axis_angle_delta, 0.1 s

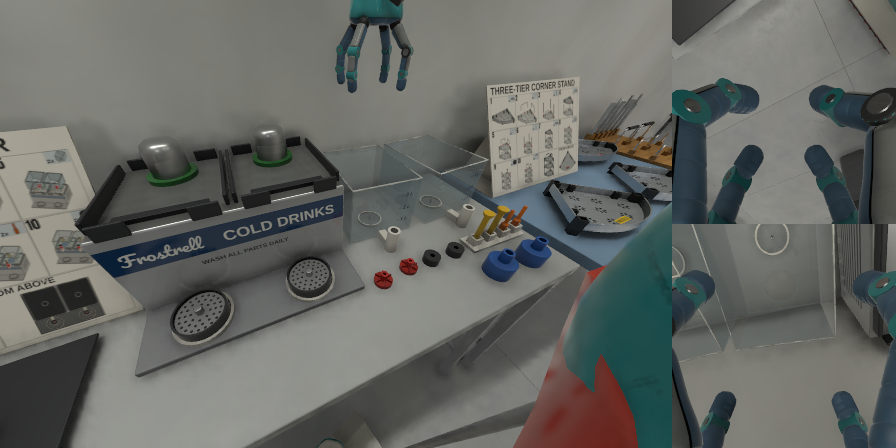R 482 -395 1044, 1 0 -100, 95 31 1, 105, tips 0 -59 123, 59 0 123, 0 59 123, -59 0 123. L 272 428 943, 1 0 -100, 0 -100 0, 45, tips 0 30 123, 29 0 123, 0 -29 123, -29 0 123. Base. Head -38 40. Camera 143 -53 1105, 60 -47 -64, -62 -79 0

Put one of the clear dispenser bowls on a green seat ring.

right position: 0.1 -0.5 -0.7; rotation: 0.00 0.00 -1.00 9.5; gripper: 10.5; thumb: 0.0 0.0 0.0; index: 0.0 0.0 0.0; middle: 0.0 0.0 0.0; ring: 0.0 0.0 0.0
left position: 0.0 0.0 0.0; gripper: 4.6; index: 0.1 0.0 0.0; middle: 0.0 -0.1 0.0; ring: -0.1 0.0 0.0
base: 0.0 0.0 0.0
